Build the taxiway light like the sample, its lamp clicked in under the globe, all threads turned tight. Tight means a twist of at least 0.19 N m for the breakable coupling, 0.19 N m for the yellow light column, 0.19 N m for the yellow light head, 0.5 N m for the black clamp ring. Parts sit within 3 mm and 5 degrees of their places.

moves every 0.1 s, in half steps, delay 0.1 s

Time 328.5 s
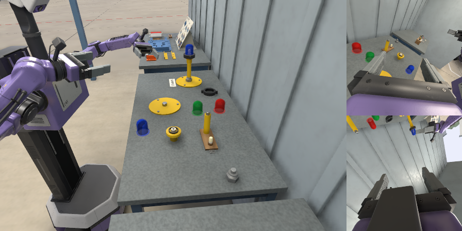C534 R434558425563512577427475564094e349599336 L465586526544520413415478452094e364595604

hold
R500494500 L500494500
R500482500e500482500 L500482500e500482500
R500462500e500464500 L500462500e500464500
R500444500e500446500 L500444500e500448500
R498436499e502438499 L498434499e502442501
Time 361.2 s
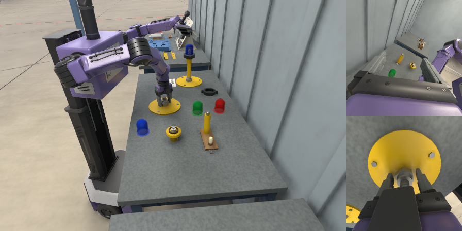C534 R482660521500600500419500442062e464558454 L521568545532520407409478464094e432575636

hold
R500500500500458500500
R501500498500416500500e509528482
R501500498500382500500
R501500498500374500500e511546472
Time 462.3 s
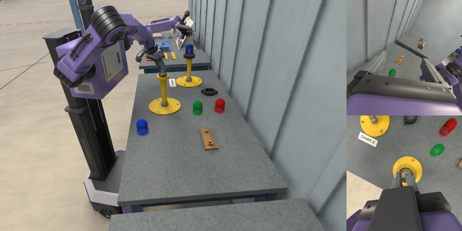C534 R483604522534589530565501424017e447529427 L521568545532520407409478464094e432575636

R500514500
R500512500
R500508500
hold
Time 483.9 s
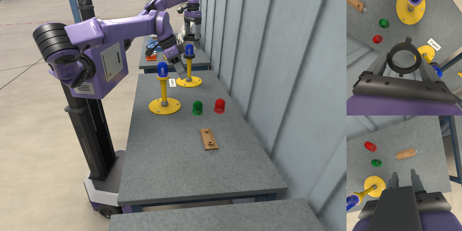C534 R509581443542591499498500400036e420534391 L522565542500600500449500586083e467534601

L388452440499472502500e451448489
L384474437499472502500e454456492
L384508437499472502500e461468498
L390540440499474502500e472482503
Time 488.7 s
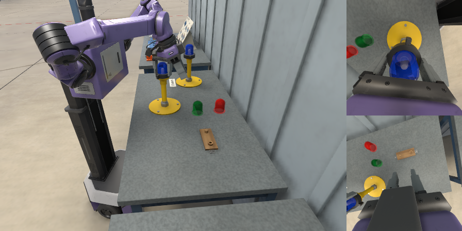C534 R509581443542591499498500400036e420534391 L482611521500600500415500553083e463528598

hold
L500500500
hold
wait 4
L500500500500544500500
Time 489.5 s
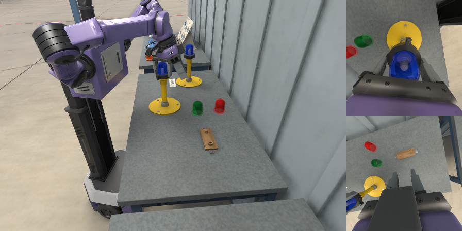C534 R509581443542591499498500400036e420534391 L482611521500600500415500553083e463528598

L500500500500588500500e521534516
L500500500500622500500
L500500500500628500500e530552520
L500500500500630500500
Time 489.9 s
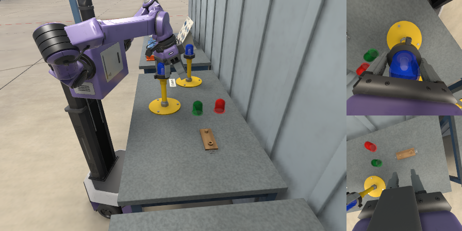C534 R509581443542591499498500400036e420534391 L482611521500600500451500587083e466533600

L498500499500630500500e527550517
L498500499500632500500
L500500500500632500500
L500500500500630500500e518542511
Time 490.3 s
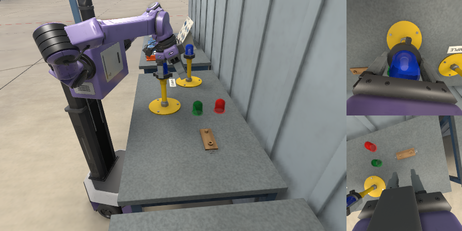C534 R509581443542591499498500400036e420534391 L482612521500600500527500596083e470541603

L499500502500630500500
L499500502500630500500e518546509
L499500502500632500500
L499500502500632500500
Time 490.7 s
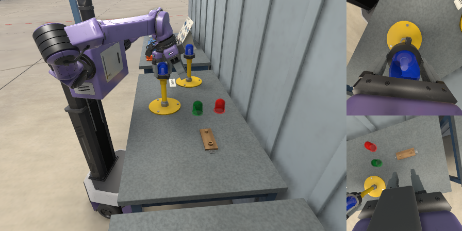C534 R509581442542591499498500400036e420534391 L482612521500600500587500549083e473548604

L499500502500630500500e514538504
L499500502500630500500
L499500502500630500500e514544502
L499500502500632500500
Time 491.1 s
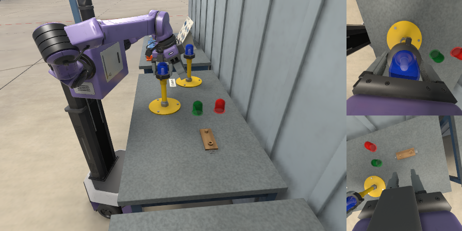C534 R509581442542591499498500400036e420534391 L482612521500600500596500472083e476555605

L499500502500632500500
L499500502500632500500e510538501
L500500500500630500500
L500500500500630500500
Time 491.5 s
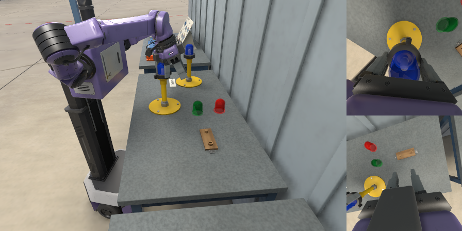C534 R509581442542591499498500400036e420534391 L482612521500600500547500412083e478561605

L500500500500630500500e509538496
L500500500500630500500
L500500500500632500500
L500500500500632500500e508542494
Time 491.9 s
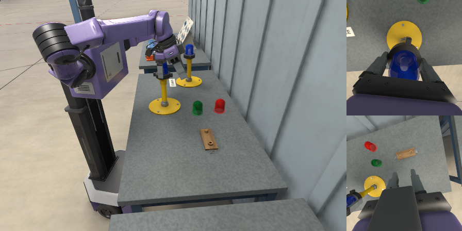C534 R509581443542591499498500400036e420534391 L482612521500600500472500404083e480568604

L500500500498632499500
L500500500498630499500
L500500500500630500500e506544493
L500500500500630500500
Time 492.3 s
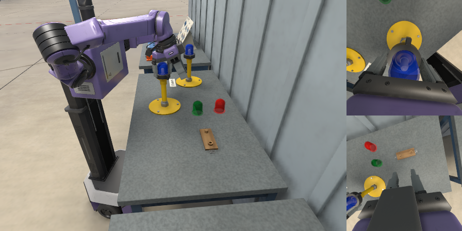C534 R509581443542591499498500400036e420534391 L482612521500600500412500453083e481575603

L500500500500630500500
L500498500500630500500e504548486
L500498500500632500500
L500498500500632500500
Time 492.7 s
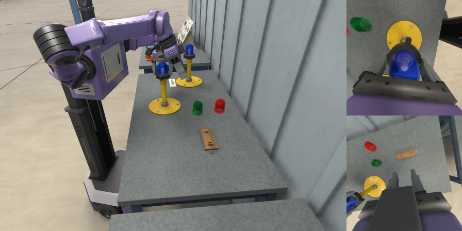C534 R509581443542591499498500400036e420535391 L482612521500600500404500529083e482582601

L500498500500624500500
L498498499500590500500
L498498499500552500511
hold
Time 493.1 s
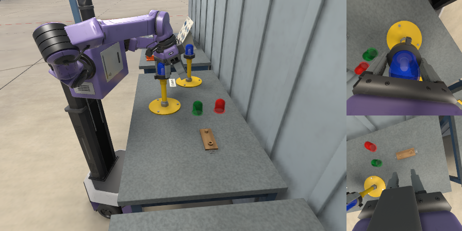C534 R509581443542591499498500400036e420534391 L482612521500600500443500582083e482590598

L498500499500506500500
hold
hold
L500500500
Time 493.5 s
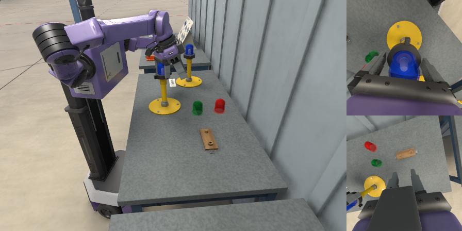C534 R509581443542591499498500400036e420534391 L482612521500600500448500585094e482590598

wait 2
L500484500500484500500
L500470500500464500500
L500470500500428500500e505452505
L500484500500398500500e500458515
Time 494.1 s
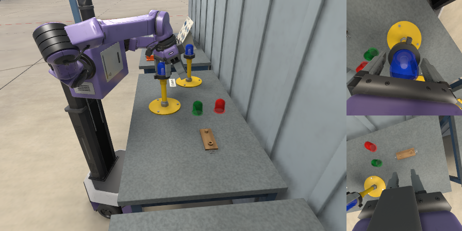C534 R509581443542591499498500400036e420534391 L482609521500600500438500578094e482587598

L500496500500378500500e496456514
L500500500500370500500
Re500494500 L500498500500368500500e494454517
L500500500500368500500
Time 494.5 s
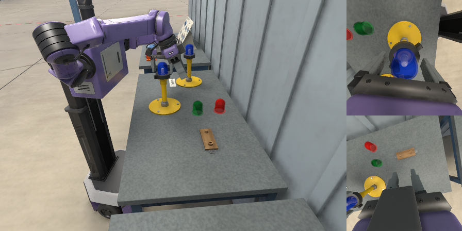C534 R509581443542591499498500400036e420533391 L482608521500600500402500517094e482579600

L500500500498368499500
L500500500498368499500e489454512
L499500502500368500500
L500498500500368500500e492464508
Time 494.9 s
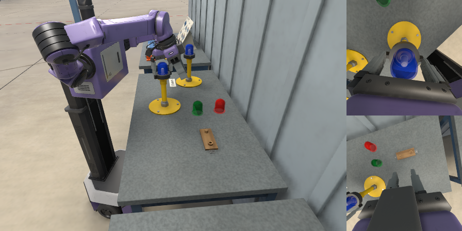C534 R509581443542591499498500400036e420533391 L482608521500600500419500442094e481571603

L500496500500368500500
L500498500500368500500
L500500500500368500500e488458505
L500500500500368500500
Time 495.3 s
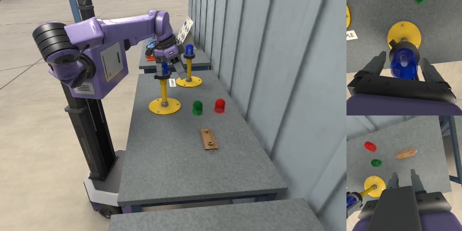C534 R509581443542591499498500400036e420534391 L482608521500600500485500401094e479564604

L498500499500368500500e489466501
L500500500500368500500
L500500500500368500500
L500500500500368500500e487462501
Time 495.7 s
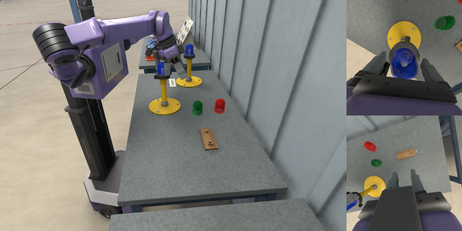C534 R509581443542591499498500400036e420534391 L482608521500600500561500421094e477557605

L500498500500368500500
L498500499500368500500e488468499
L500500500500368500500
L500500500500368500500
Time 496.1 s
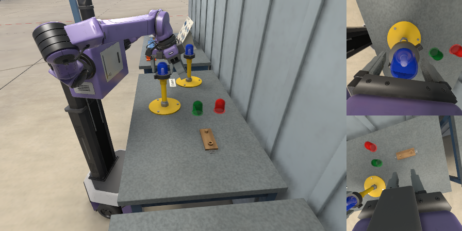C534 R509581443542591499498500400036e420534391 L482608521500600500599500488094e474550604

L500498500500368500500e481458495
L500498500500368500500
L498500499500368500500e481462495
L500500500500368500500
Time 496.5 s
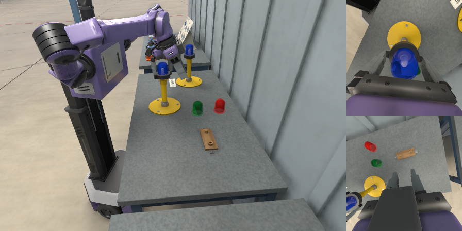C534 R509581443542591499498500400036e420534391 L482608521500600500578500563094e471543604

L500500500500368500500e478458490
L500498500500368500500
L500498500500368500500e472454487
L500500500498368499500
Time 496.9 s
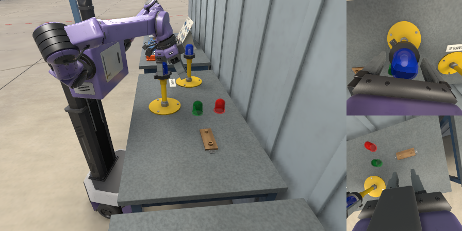C534 R509581443542591499498500400036e420534391 L482608521500600500509500600094e467536602

L500500500498368499500e468454481
L500502500500374500500
L499514502500398500500e479466478
L499528502500428500500e491478479
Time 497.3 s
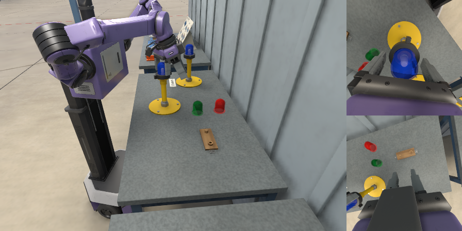C534 R509581443542591499498500400036e420534391 L482608521500600500436500577094e462527598

L499526502500460500500e501494488
L500514500
hold
L498500499500500500460
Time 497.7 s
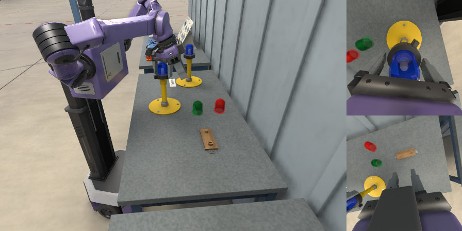C534 R509581443542591499498500400036e420534391 L482612521500600500419500559094e460524595

L500500500500502500460
L500500500500502500460
L500500500500502500490
L500500500500500500490
L500500500500500500490
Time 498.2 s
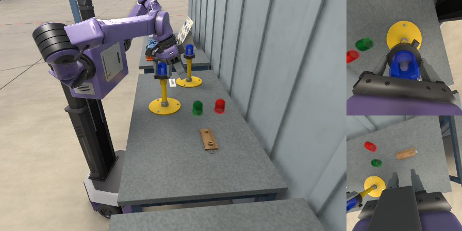C534 R509581443542591499498500400036e420534391 L482612521500600500420500560083e461524595

hold
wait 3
L500500500500544500500
L500500500500590500500e525536523
L500500500500624500500
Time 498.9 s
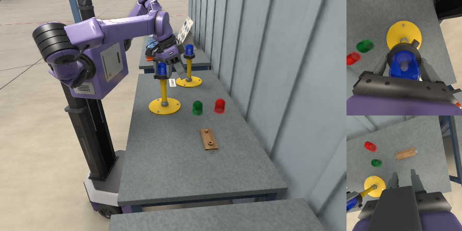C534 R508581443542591499498500400036e420534391 L482612521500600500427500569083e461525595

L500500500498632499500e534556529
L500500500500632500500
L500500500500634500500e529554522
L500500500500634500500
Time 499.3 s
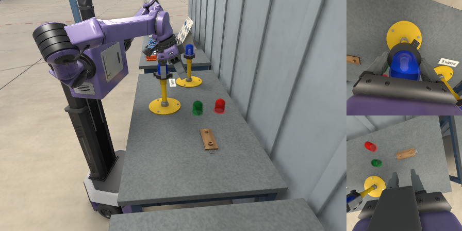C534 R509581443542591499498500400036e420534391 L482612521500600500498500600083e466533600

L500500500500634500500e526552519
L500500500500632500500
L500500500500632500500
L500500500500632500500e518544509
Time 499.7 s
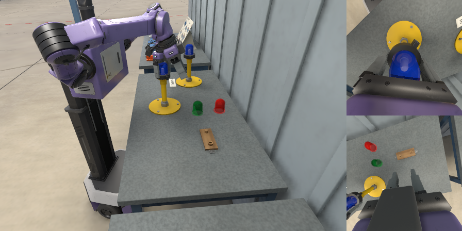C534 R509581443542591499498500400036e420534391 L482612521500600500571500571083e471542603

L498500499500634500500
L500500500500634500500e519548507
L500500500500634500500
L500500500500634500500
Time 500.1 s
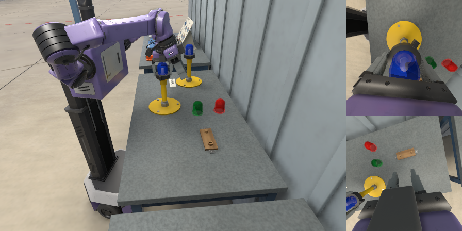C534 R509581443542591499498500400036e420534391 L482612521500600500600500498083e474549604

L500500500500634500500e514540504
L500500500500632500500
L499500502500632500500
L499500502500632500500e510538501
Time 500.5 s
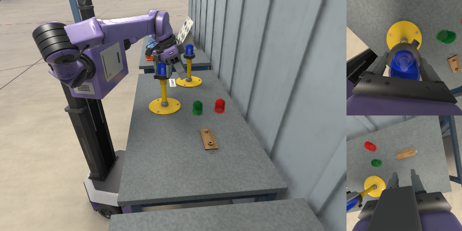C534 R509581443542591499498500400036e420534391 L482612521500600500568500427083e476556605

L500500500500634500500
L500500500500634500500e511542497
L500500500500634500500
L500500500501634498500e510538494
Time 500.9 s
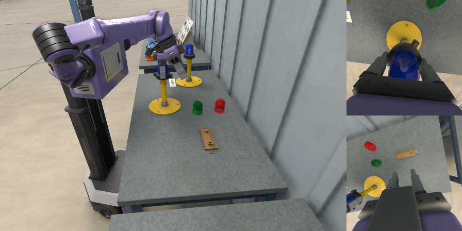C534 R509581443542591499498500400036e420534391 L482612521500600500495500400083e478562605

L500500500501634498500
L500500500501634498500e509544496
L500500500500634500500
L500500500500634500500
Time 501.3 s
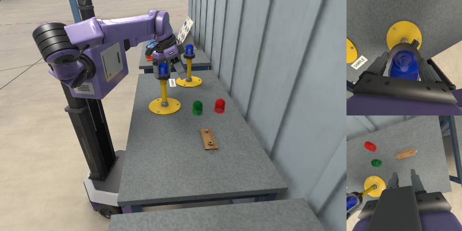C534 R509581443542591499498500400036e420534391 L482612521500600500424500435083e480569604

L500500500500632500500e506544493
L500500500501632498500
L500500500501632498500
L500500500500634500500e505546489
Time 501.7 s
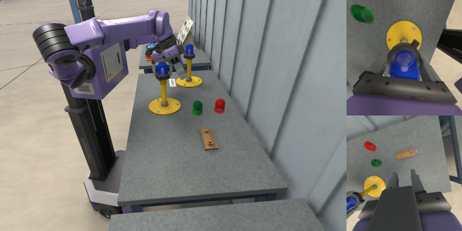C534 R509581443542591499498500400036e420534391 L482612521500600500400500509083e481577603

L500500500500628500500
L500500500500592500500
L500500500500552500511
L500500500500520500500
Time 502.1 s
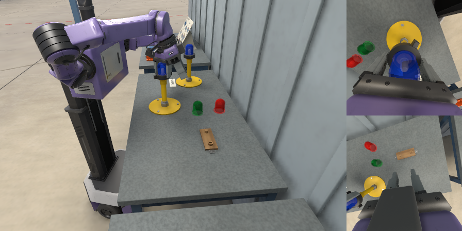C534 R509581443542591499498500400036e420534391 L482612521500600500429500570083e482584600

hold
hold
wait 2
L498484499500484500500
L500470500500464500500
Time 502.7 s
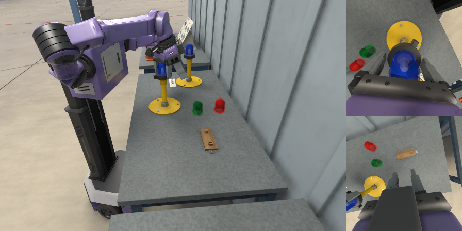C534 R509581443542591499498500400036e420534391 L482612521500600500432500574094e482584600

L500470500500428500500
L498484499500398500500e496456514
L498496499500378500500e495462513
L500500500500372500500
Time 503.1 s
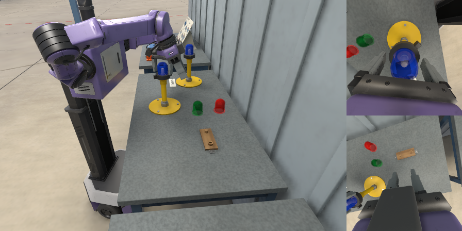C534 R509581443542591499498500400036e420534391 L482608521500600500411500545094e482577601

L500500500500370500500
L500500500501370498500e491456510
L500498500501368498500
L500498500500370500500
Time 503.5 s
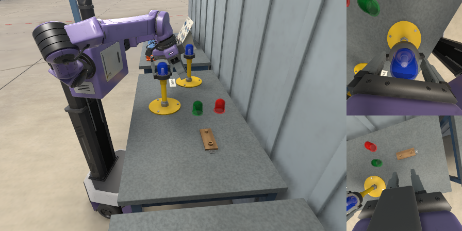C534 R509581443542591499498500400036e420533391 L482608521500600500405500470094e481570603

L500498500498370499500e488460507
L500500500498370499500
L500500500500370500500e491468504
L500500500500370500500
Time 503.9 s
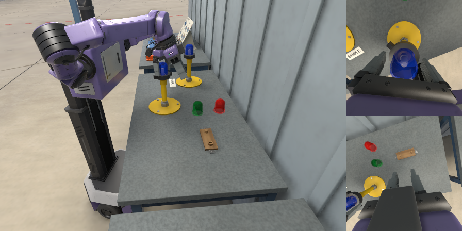C534 R509581443542591499498500400036e420534391 L482608521500600500454500411094e479563604

L500500500500370500500
L500500500500370500500e487462501
L500498500500368500500
L498498499500368500500e488466499
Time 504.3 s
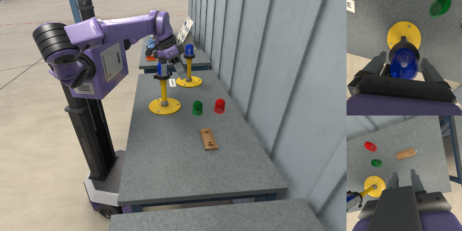C534 R509581443542591499498500400036e420534391 L482608521500600500531500405094e476556605

L500498500500370500500
L500500500500370500500
L500500500500370500500e484462498
L499500502500370500500
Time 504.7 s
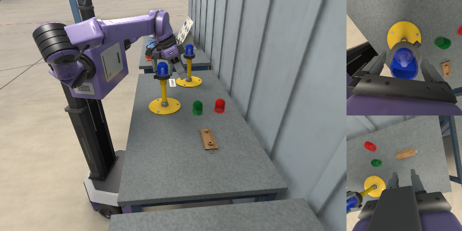C534 R509581443542591499498500400036e420534391 L482608521500600500589500455094e474549604

L498500501500370500500
L500498500500370500500e481460493
L500498500500370500500
L500498500500370500500e480460491
